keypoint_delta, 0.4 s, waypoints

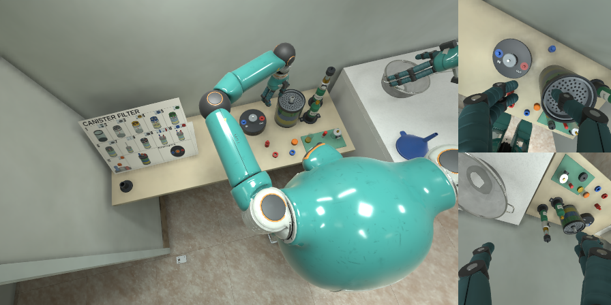R 549 621 534, -38 81 44, -76 0 -65, 126, tips 0 -75 146, 12 74 147, -12 74 147. L 129 792 564, -3 100 0, 82 2 57, 53, tips 0 36 146, 12 -34 147, -12 -34 147. Base. Camera 988, -8 93 37, 100 8 0

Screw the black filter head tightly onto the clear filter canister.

R500500500500500500500500500m500500500 L440547490457499533550502465t500500500i500500500m500500500 B500500500
